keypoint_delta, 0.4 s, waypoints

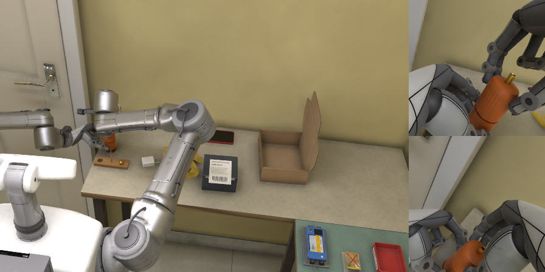R -278 1142 1340, -1 100 0, -3 0 100, 35, tips 14 25 134, 26 76 136, 7 76 135, -11 45 61. L -285 1208 1342, 87 49 -7, -9 1 -100, 34, tips 14 -25 134, 26 -75 135, 7 -75 135, -11 -47 60. Base. Camera 1241, 4 65 76, 100 -6 0

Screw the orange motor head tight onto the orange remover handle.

R497501499474500528532500476t501513497i499492498m499492498r499502499 L500509501500501514497502485t505458483i497522493m499522491r500500500 B500500500
